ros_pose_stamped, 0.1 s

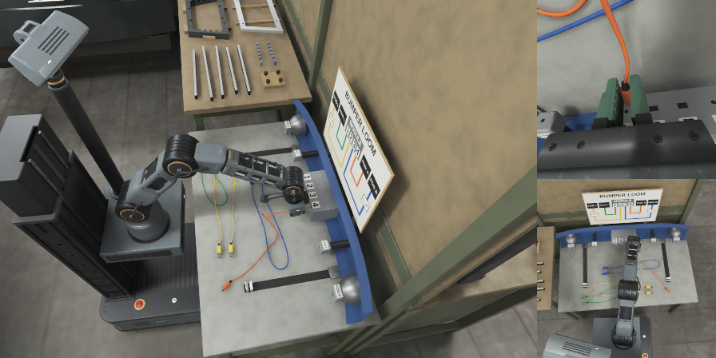R 600 -66 59, 14 0 -99, -6 100 -1, 12. Base. Camera 401 -647 1092, 10 57 -81, 99 -13 3
pose: {position: {x: 0.6002, y: -0.0656, z: 0.0592}, orientation: {x: -0.029, y: 0.997, z: -0.001, w: 0.068}}
gripper: {position: 0.0125}
base: {forward: 0.0000, left: 0.0000, turn_left: 0.000}

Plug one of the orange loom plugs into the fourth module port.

pose: {position: {x: 0.6042, y: -0.0697, z: 0.0591}, orientation: {x: -0.029, y: 0.998, z: -0.001, w: 0.063}}
gripper: {position: 0.0001}
